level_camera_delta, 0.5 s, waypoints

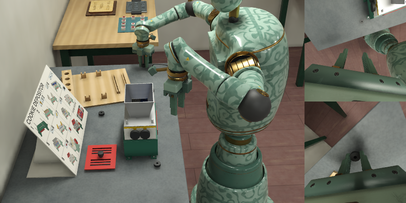R -73 1100 2003, 0 100 0, 90 0 -44, 27. L 66 798 1149, 1 100 -1, 50 0 87, 42. Base. Camera 1125, -1 56 83, 100 2 0

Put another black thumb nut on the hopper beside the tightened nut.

R504416444500412501489 L501500499500501500500 B500500499
